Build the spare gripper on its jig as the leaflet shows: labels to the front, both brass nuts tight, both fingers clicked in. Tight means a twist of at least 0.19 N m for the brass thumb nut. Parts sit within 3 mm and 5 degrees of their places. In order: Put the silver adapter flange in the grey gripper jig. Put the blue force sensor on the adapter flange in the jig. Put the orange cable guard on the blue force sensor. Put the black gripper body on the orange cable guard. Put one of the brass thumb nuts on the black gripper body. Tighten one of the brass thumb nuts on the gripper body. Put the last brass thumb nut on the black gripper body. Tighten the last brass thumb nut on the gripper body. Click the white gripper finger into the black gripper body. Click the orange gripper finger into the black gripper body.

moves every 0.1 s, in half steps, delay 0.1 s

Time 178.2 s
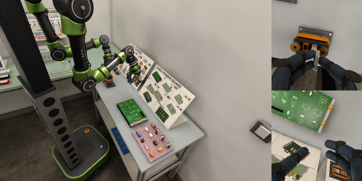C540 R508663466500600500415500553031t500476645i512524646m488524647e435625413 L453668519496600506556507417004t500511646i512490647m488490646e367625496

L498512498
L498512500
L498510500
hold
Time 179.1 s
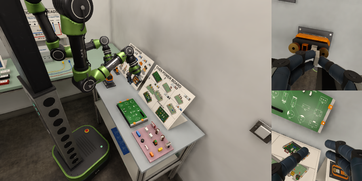C540 R508663466500600500415500553031t500476645i512524646m488524647e435625413 L453670519496600506556507417003t500510645i512489646m488489646e367625496

L498502500
L498500500
L498496500
L498494500
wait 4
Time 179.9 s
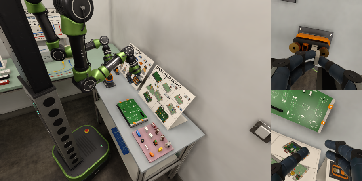C540 R508663466500600500415500553031t500476645i512524646m488524647e435625413 L453669519496600506556507417003t500510645i512489646m488489646e367625496

L498500498t500494498i500506498m500505498
Lt500498499i500502499m500502499
Lt500501500i500499500m500499500
Lt500502500i500498500m500498500
Lt500503500i500497500m500497500
Lt500504500i500496500m500497500
Lt500503500i500497500m500497500
Lt500503500i500499500m500499500
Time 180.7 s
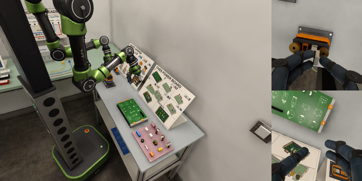C540 R508663466500600500415500553031t500476645i512524646m488524647e435625413 L453670519496600506556507417011t500514646i512486646m488486646e367625496

Lm500499500
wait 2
L498486500
L498472502t500501500i500499500
L502450516
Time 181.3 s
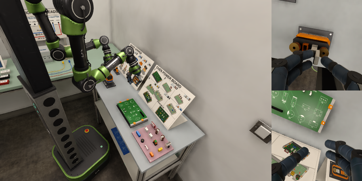C540 R508663466500600500415500553031t500476645i512524646m488524647e435625413 L453669519496600506556507417014t500516646i512485646m488485647e367625496

L507444533500502500500
L515470564500504500500
L523508590
L527542607500504500500
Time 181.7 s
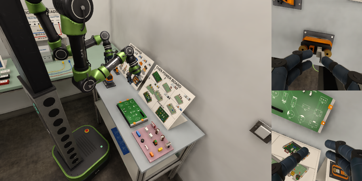C540 R508663466500600500415500553031t500476645i512524646m488524647e435625413 L454662525496600506555507417016t500517646i512484646m488485647e370624498

L527556615500504500500
L527560617500506498500
L527560617500506498500
L527560617500506498500
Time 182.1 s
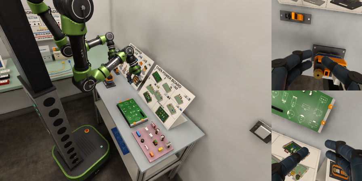C540 R508663466500600500415500553031t500476645i512524646m488524647e435625413 L459671544496600505552507415016t500517646i512484646m488485647e379621506

L527558615
L523556608500504498500
L521550594502504498500
L514538567
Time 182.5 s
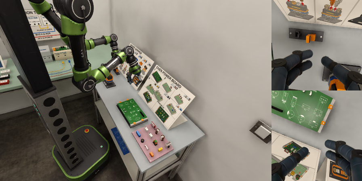C540 R508663466500600500415500553031t500476645i512524646m488524647e435625413 L463681563497600505550506414016t500517646i512484646m488485647e389616518

L508526539502502500500
L501514518
hold
hold
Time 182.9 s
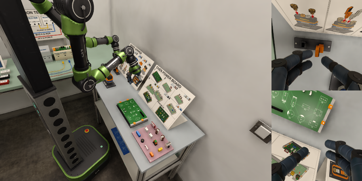C540 R508663466500600500415500553031t500476645i512524646m488524647e435625413 L465686570497600505549506413016t500517646i512484646m488485647e395611525

hold
hold
L500510498
L500522498
L499532496
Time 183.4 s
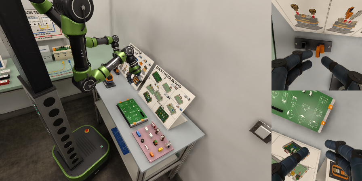C540 R508663466500600500415500553031t500476645i512524646m488524647e435625413 L465686570497600505549506413016t500517646i512484646m488485647e395610526

L500534498
L498530498
L498522498
L498512498
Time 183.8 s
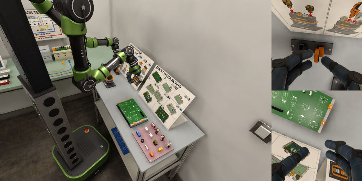C540 R508663466500600500415500553031t500476645i512524646m488524647e435625413 L465692570497600505549506413016t500517646i512484646m488485647e397609527

hold
hold
Lt500496500i500504500m500504500
Lt500495500m500505500
